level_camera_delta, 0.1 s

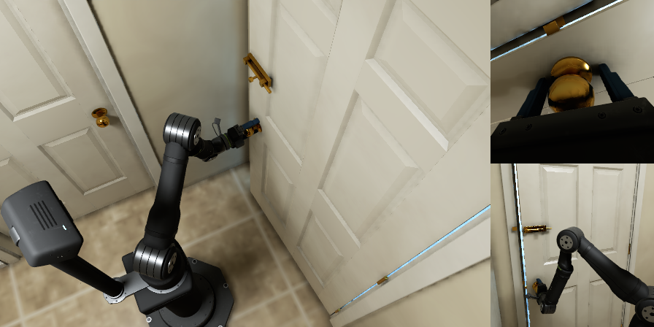R 24 1549 902, 86 0 50, 6 -99 -10, 84. Camera 2425, -1 90 43, 100 1 0

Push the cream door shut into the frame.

R527500515500504501500
